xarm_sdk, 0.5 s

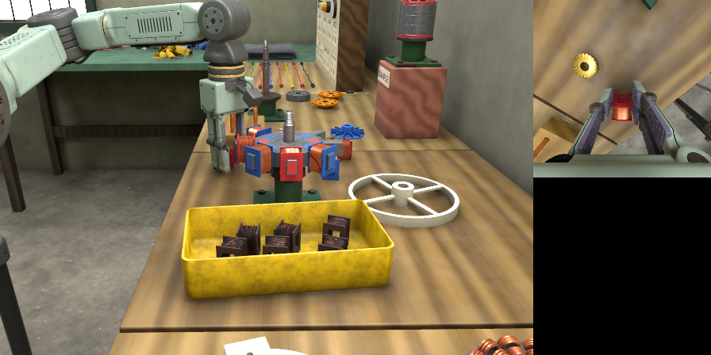R 536 269 29, 0 0 -100, -66 -75 0, 29. Base. Camera 708 -534 328, -12 92 -38, 99 12 -1
arm.set_servo_cartesian([535.9, 268.6, 28.8, 179.9, 0.3, -41.3])
arm.set_gripper_position(205)
base.move(0.0, 0.0, 0.0)

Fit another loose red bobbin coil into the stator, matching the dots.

arm.set_servo_cartesian([593.6, 283.6, 64.6, 180.1, 0.1, -33.6])
arm.set_gripper_position(142)
